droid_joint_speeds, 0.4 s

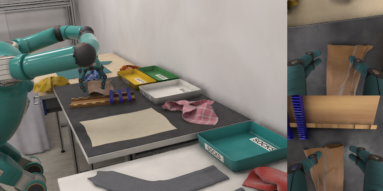R joints 118 65 -69 117 101 -93 -90, 446 -119 42, -1 1 -100, -98 18 1, 70, tips 0 -44 146, 12 44 147, -12 43 147. L joints 122 57 -74 105 101 -93 -114, 485 87 43, -2 1 -100, 98 -18 -2, 70, tips 0 44 146, 12 -43 147, -12 -43 147. Torso joints 328. Base. Camera 115 -1749 498, 32 90 -30, 93 -36 -8

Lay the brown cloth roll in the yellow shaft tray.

[-0.02, -0.01, -0.01, -0.01, -0.02, 0.01, 0.00, 0.44, 0.000, 0.000, 0.000, 0.000, 0.000, 0.000, 0.000, 0.000, 0.000, -0.02, -0.01, -0.01, -0.01, -0.02, 0.01, -0.01, 0.44, 0.000, 0.000, 0.000, 0.000, 0.000, 0.000, 0.000, 0.000, 0.000, 0.000, 0.000, 0.000, 0.000]
